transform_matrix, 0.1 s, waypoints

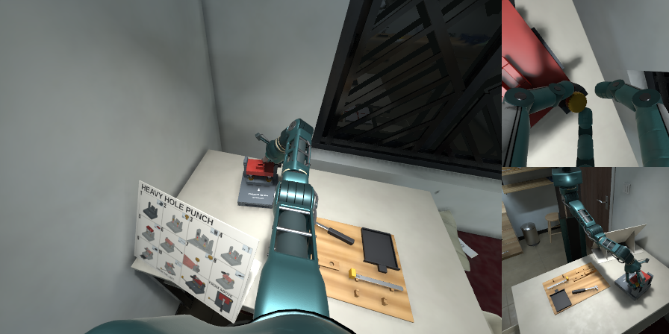R 685 310 155, 50 24 -83, 75 -60 28, 31, tips 0 -24 152, 19 11 152, -22 13 153. Base. Head 34 46. Camera 97 45 742, 58 39 -71, 56 -83 0
matrix: 0.429 0.752 0.501 0.685 0.764 -0.598 0.243 0.310 0.482 0.279 -0.830 0.155; gripper: 0.031; thumb: 0.000 -0.024 0.152; index: 0.019 0.011 0.152; middle: -0.022 0.013 0.153
base: 0.000 0.000 0.000
head: 0.596 0.794

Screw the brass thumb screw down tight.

matrix: 0.358 0.802 0.478 0.685 0.799 -0.528 0.287 0.310 0.482 0.279 -0.830 0.156; thumb: 0.000 -0.025 0.152; index: 0.021 0.013 0.152
base: 0.000 0.000 0.001
head: 0.590 0.794
